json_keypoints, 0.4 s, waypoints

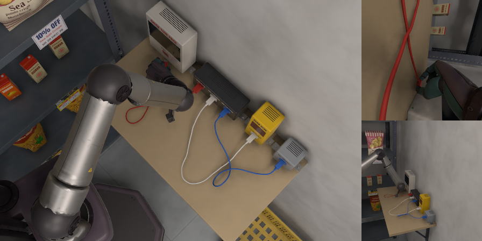R 562 306 12, 60 48 -64, -63 78 0, 7, tips 14 32 125, 15 63 126, 6 44 73, -10 40 65, -21 39 59. Camera 269 -247 1275, 18 27 -95, 83 -56 0
{"arm": {"points": [490.3, 247.5, 88.8, 570.3, 295.2, 11.9, 553.5, 316.0, 12.0], "thumb": [14.5, 31.7, 124.5], "index": [15.1, 63.1, 126.0], "middle": [6.2, 43.6, 73.0], "ring": [-9.9, 40.2, 64.5], "little": [-21.2, 39.0, 58.7]}}

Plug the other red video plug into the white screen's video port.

{"arm": {"points": [487.7, 248.7, 97.8, 566.3, 297.6, 20.8, 554.0, 313.4, 20.8], "thumb": [16.5, 48.1, 119.2], "index": [17.8, 45.8, 120.0], "middle": [6.3, 43.6, 69.0], "ring": [-9.9, 40.2, 60.7], "little": [-20.4, 39.5, 54.6]}}
